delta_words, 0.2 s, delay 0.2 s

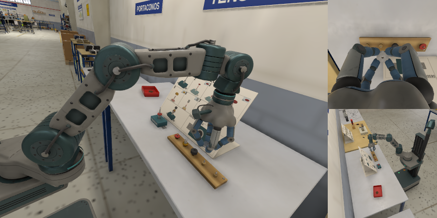R 190 311 402, 0 100 0, 23 0 97, 27, tips 0 -23 156, 24 0 156, 0 24 156, -23 0 156. Base. Camera 415, 5 44 90, 99 -12 0

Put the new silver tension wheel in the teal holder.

R left 56 up 15 away 90 tipaway 0 close 15t500510496i485500493m500486493r514500493 B500500500
